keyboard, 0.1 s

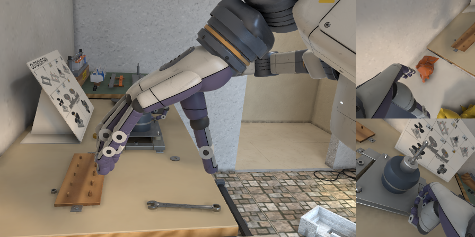R -69 373 1124, 1 100 0, -100 1 8, 2, tips 19 34 106, 19 58 107, 6 45 62, -10 43 56, -22 42 51. L -11 156 324, 0 100 0, 100 0 -4, 96, tips 15 12 123, 21 -106 124, 4 -106 125, -13 -107 122, -28 -104 102. Base. Camera 414, 2 31 95, 100 -6 0

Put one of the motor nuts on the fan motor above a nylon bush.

R> f2 x2
